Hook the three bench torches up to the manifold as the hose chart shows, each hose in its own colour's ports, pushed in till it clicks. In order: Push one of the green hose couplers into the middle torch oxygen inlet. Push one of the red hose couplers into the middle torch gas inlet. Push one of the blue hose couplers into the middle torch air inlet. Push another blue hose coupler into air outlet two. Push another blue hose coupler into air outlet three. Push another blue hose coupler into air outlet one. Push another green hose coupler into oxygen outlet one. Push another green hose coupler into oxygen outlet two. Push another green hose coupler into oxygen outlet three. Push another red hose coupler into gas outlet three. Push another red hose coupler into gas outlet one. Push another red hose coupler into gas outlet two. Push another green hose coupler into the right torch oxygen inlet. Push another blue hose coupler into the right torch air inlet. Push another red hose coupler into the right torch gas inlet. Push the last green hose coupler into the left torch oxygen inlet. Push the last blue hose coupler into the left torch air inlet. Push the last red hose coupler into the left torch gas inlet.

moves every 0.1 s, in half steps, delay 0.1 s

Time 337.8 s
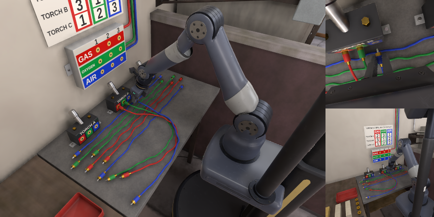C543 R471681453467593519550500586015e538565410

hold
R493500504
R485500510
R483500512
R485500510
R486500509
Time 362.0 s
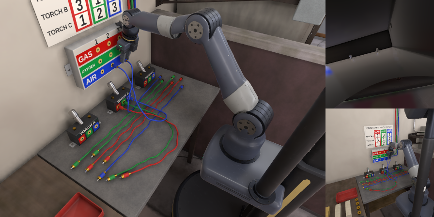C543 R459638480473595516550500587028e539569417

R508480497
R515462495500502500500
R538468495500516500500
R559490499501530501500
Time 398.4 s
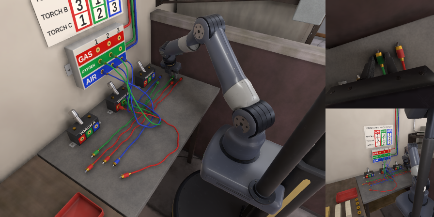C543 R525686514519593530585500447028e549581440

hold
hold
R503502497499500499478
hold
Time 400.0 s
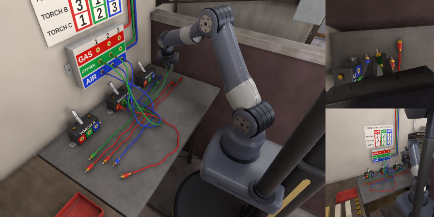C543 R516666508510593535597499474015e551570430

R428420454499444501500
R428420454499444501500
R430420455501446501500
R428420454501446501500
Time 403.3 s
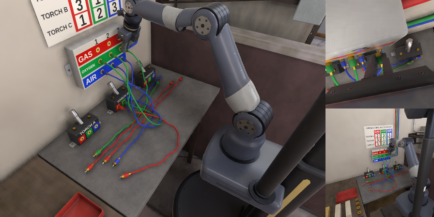C543 R460624479468593518550500586015e543564414

R483498512
R483498512
R483498512
R492498506
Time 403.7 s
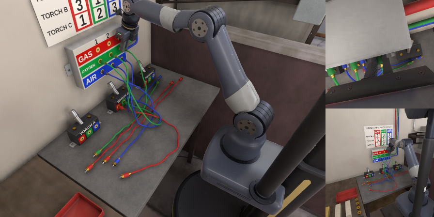C543 R458624480469594518550500586015e541567416

R497498503
R501498501
R504498498
R507498498
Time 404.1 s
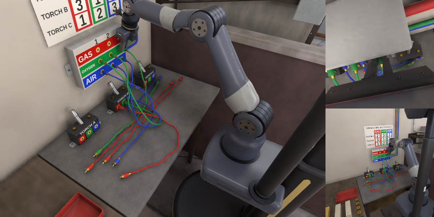C543 R458624480469593518550500586015e541566415

hold
hold
R503498500500500500500
hold
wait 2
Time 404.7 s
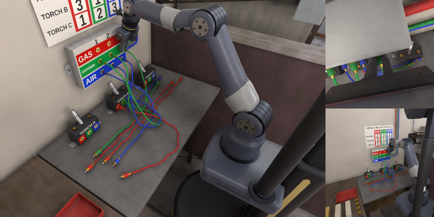C543 R458624480468593519550500586015e542565415

R504498498500500500513
hold
hold
hold
R503492497
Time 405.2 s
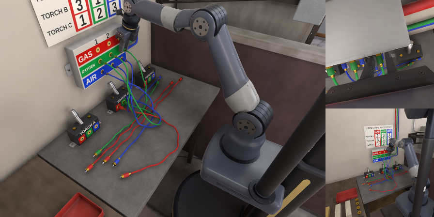C543 R459624480468593519550500586028e542565415

R511472491
R519454477500496500500
R521454446500490500500
R518468415499484499500
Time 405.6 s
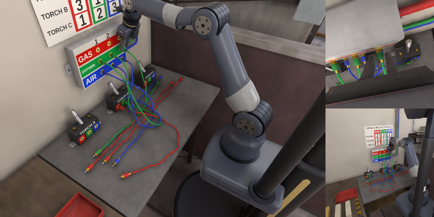C543 R461618476468593518548500588028e546560411

R514480389499480499500
R513492377500476500500
R513498374500474500500
R514502375499474499500
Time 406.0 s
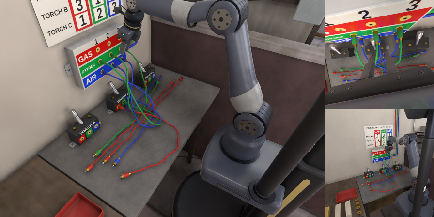C543 R464615452465593513534500594028e556551397

R513510374499474499500
R513518374500474500500
R513528379500474500500
R513540379499474499500
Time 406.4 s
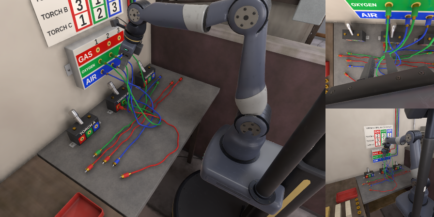C543 R467618424464593506514499599028e564547387

R511550387497476500500
R511560389497478500500
R510568396499478499500
R510574402500480500500
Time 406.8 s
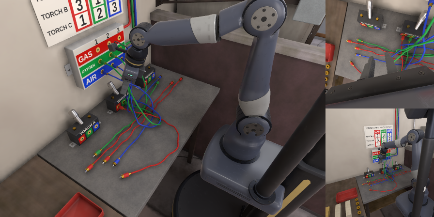C543 R469628402464593500499500600028e567546382

R509580404500480500500
R510582405497480500500
R511582408497480500500
R511582408500480500500
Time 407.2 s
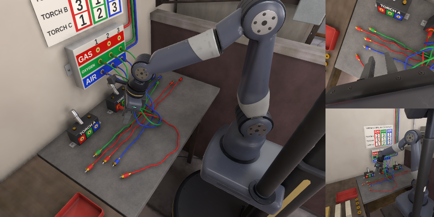C543 R471646380465593494483500599028e563546379

R509582406500480500500
R509578409499482501500
R508572422497484500500
R507562438499484499500
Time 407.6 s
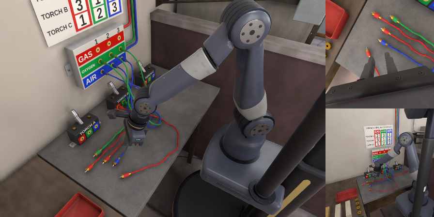C543 R473666357466593489468499595028e550552371

R506548456500486500500
R505532472499492501500
R501514487
R501502499
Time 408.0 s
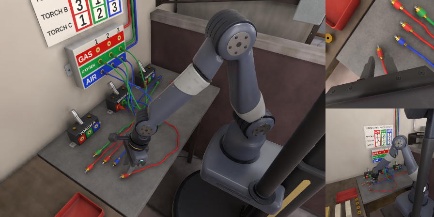C543 R474675349467593486460500592028e545555368

hold
hold
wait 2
R500498503
hold
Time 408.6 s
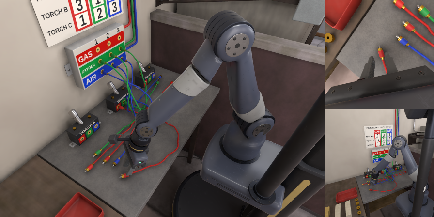C543 R474676348467593486460500592028e544555368

R500498503
hold
hold
R496520499
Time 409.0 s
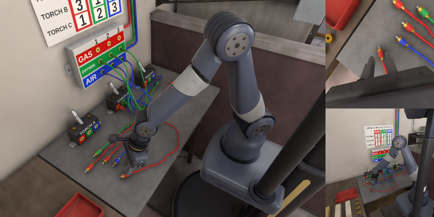C543 R474676349467593486460500592028e544555368

R490542496
R493548496
R499538499500500500494
R501522501
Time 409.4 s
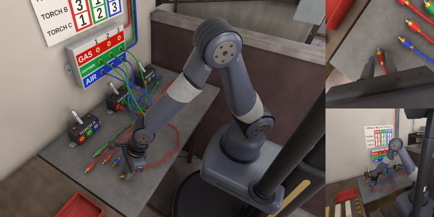C543 R472684348467593486460500592028e538559366

R501510501
hold
hold
R500498500500500500478
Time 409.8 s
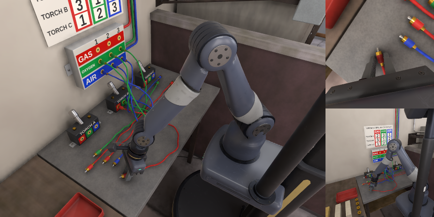C543 R472687348467593486460500592022e535561366

hold
hold
hold
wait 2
R504476504500502500500
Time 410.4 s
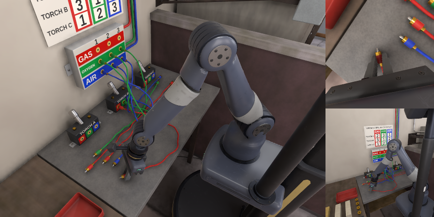C543 R472687348468594486460500592015e535561365

R507452510500506500500
R506434525499510501500
R505424544500514500500
R503420566500516500500
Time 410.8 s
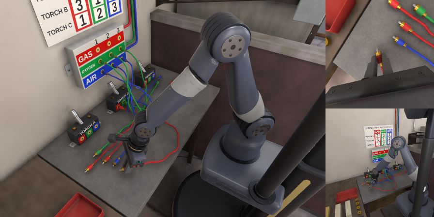C543 R473676352466593487465500594015e542556368

R499422585500518500500
R495426595500518500500
R495428598501518499500
R495428598503520500500
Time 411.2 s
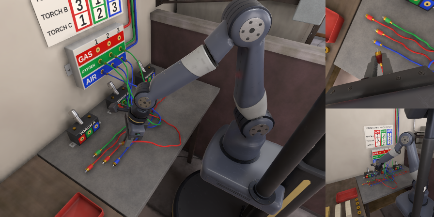C543 R472657373465593492480501598015e557548377

R497428596501520501500
R495428598500520500500
R497430599500520500500
R495432601501520499500
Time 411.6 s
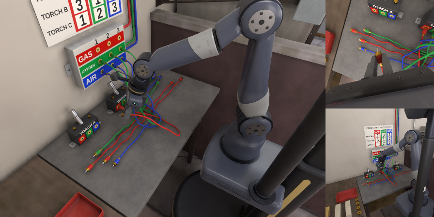C543 R471643391464593497493501600015e563546381

R494434602503520500500
R494438602501520501500
R495440603501520501500
R497442605500522500500
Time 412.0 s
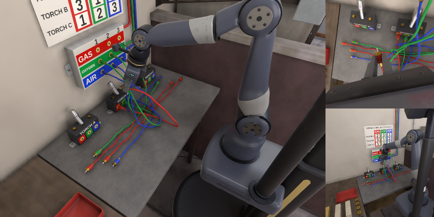C543 R470627417464593503510500600015e565546386

R495444606500522500500
R496448609501522501500
R496450612501522501500
R497452610501522501500
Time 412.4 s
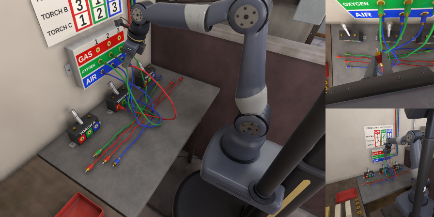C543 R468615441465593509526501596015e561549393

R497452610501522501500
R496452609501522501500
R494458608501522501500
R491484594501520501500
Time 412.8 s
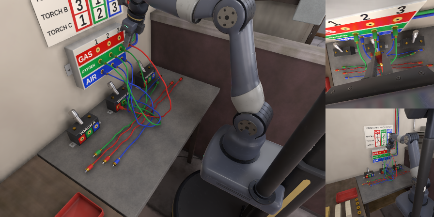C543 R467605465466593515542501591015e553554404

R489512575501516501500
R487528551503510500500
R491528527503506500500
R496516510
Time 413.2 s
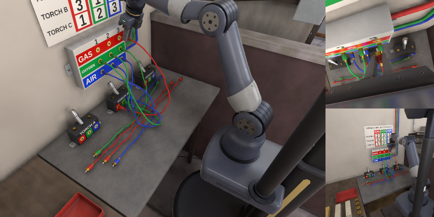C543 R464610477468593519550500587015e547560411

hold
hold
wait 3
R503498497
hold
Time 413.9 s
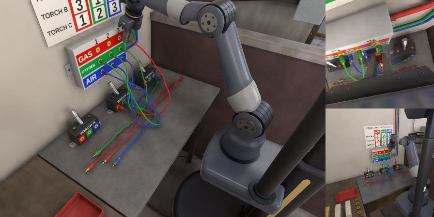C543 R464610477467593519550500587015e547560411

R503498497
hold
hold
hold
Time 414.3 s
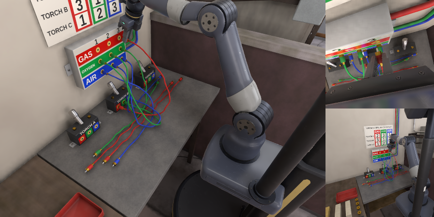C543 R464610477467593519550500587015e547560411

R494500506499500499500
R488502510
R486502509
R489498506
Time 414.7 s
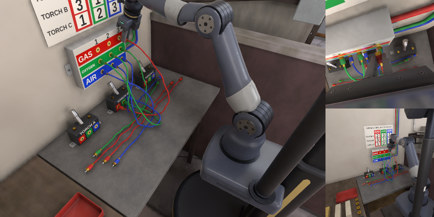C543 R462611478468593519550500587015e545562413

R487496507
R485500510
R482500510
R480500512
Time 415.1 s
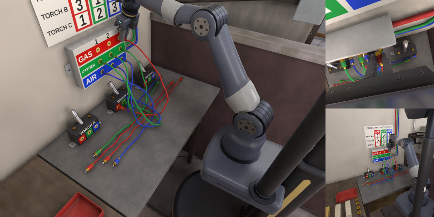C543 R460611479469594518550500587015e541566416

hold
hold
R493500504
R497500503
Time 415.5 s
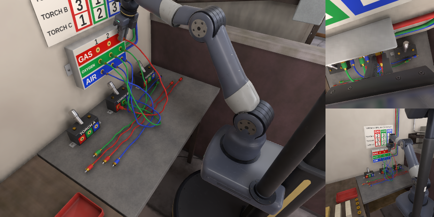C543 R459611480469594518550500586015e541567416

R501500499
R504500498
hold
hold
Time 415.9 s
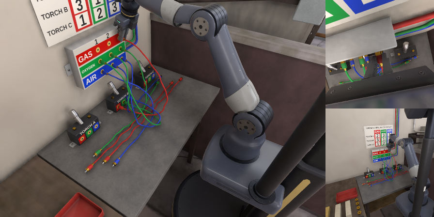C543 R459611480468593519550500587015e542565415

R504500498500500500513
hold
hold
hold
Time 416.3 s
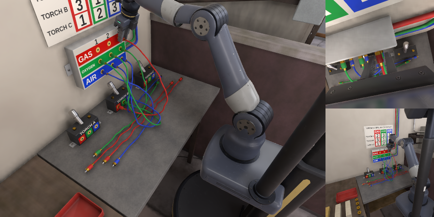C543 R459611480468593519550500586028e542565415

R503494497
R508476494
R515458484500498500500
R516466454500488500500
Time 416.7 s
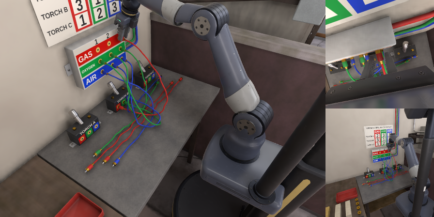C543 R460608479468593519550500587028e543564414

R514488419499476499500
R510510396499470499500
R507528385500466500500
R507536380500462500500
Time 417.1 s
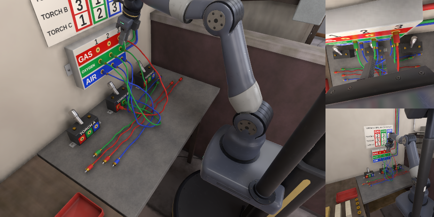C543 R463608457465593511530500595028e552554402

R508536381500462500500
R504540380497462500500
R500544381497462500500
R493548386499460499500
